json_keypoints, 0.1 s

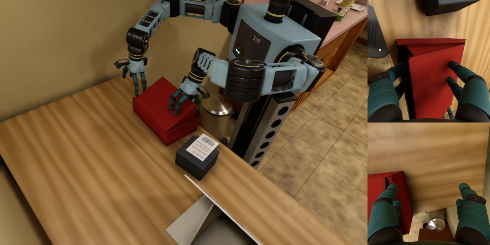R 518 -207 873, 8 -4 -100, 22 -97 6, 112, tips 19 -66 131, 19 66 131, -19 67 131, -19 -66 131. L 376 20 886, 34 11 -94, 89 28 35, 74, tips 19 45 131, 19 -45 131, -19 -46 131, -19 45 132. Base. Camera 714 689 1541, -34 -63 -70, -92 37 11
{"right": {"points": [508.2, -201.1, 993.0, 503.4, -142.3, 869.5, 531.7, -270.7, 877.5], "thumb": [18.6, -66.5, 131.1], "index": [18.6, 65.8, 131.2], "middle": [-18.6, 66.5, 131.3], "ring": [-18.6, -66.4, 130.9]}, "left": {"points": [335.6, 7.0, 997.9, 418.1, 32.9, 902.4, 334.2, 6.4, 869.0], "thumb": [18.7, 45.3, 131.4], "index": [18.6, -45.1, 131.3], "middle": [-18.6, -45.9, 131.5], "ring": [-18.6, 45.3, 131.5]}, "base": [0.0, 0.0, 0.000]}

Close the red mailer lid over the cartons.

{"right": {"points": [508.2, -199.7, 985.8, 505.1, -145.3, 860.4, 532.4, -272.9, 872.9], "thumb": [18.6, -65.6, 131.5], "index": [18.6, 65.7, 131.4], "middle": [-18.6, 66.5, 131.4], "ring": [-18.6, -49.6, 135.9]}, "left": {"points": [346.6, 9.8, 1000.3, 422.3, 33.7, 894.7, 319.2, 1.3, 871.3], "thumb": [17.7, 52.3, 132.4], "index": [18.6, -56.1, 131.3], "middle": [-18.6, -54.7, 130.9], "ring": [-18.6, 51.3, 132.5]}, "base": [0.0, -0.1, 0.000]}
